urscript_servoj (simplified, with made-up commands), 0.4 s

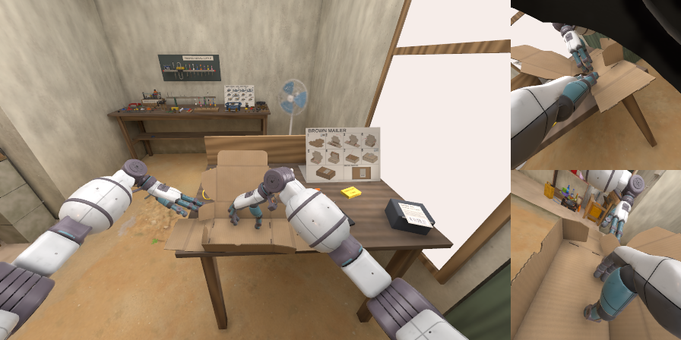R joints 70 18 -39 90 61 -81 -30, 748 37 843, 0 0 -100, 28 96 0, 70, tips 21 13 153, 30 103 155, 6 103 155. L joints 78 38 -36 59 96 -92 -85, 806 337 826, 0 -14 -99, 5 99 -14, 35, tips 73 -128 92, 37 -177 120, 6 -189 126. Torso joints 436. Base. Head 0 31. Camera 224 0 1413, 85 0 -52, 0 -100 0
right: servoj([1.2268, 0.3138, -0.6887, 1.5764, 1.0570, -1.4085, -0.5313])
right: rq_move(105)
right: set_thumb([0.021, 0.013, 0.153])
right: set_index([0.030, 0.103, 0.155])
right: set_middle([0.006, 0.103, 0.155])
left: servoj([1.3649, 0.6682, -0.6360, 1.0368, 1.6736, -1.5992, -1.4863])
left: rq_move(180)
left: set_thumb([0.073, -0.128, 0.092])
left: set_index([0.037, -0.177, 0.120])
left: set_middle([0.006, -0.189, 0.126])
set_torso([0.436])
set_base([0.000, 0.000, 0.0000])
set_head([-0.0001, 0.5495])

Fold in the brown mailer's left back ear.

right: servoj([1.2141, 0.3149, -0.6903, 1.5672, 1.0553, -1.3930, -0.5465])
right: rq_move(104)
right: set_thumb([0.022, 0.013, 0.154])
right: set_middle([0.006, 0.104, 0.154])
left: servoj([1.2086, 0.7397, -0.5732, 1.2755, 1.7521, -1.4650, -1.3322])
left: rq_move(181)
left: set_thumb([0.072, -0.128, 0.092])
left: set_index([0.038, -0.178, 0.119])
left: set_middle([0.006, -0.190, 0.125])
set_torso([0.435])
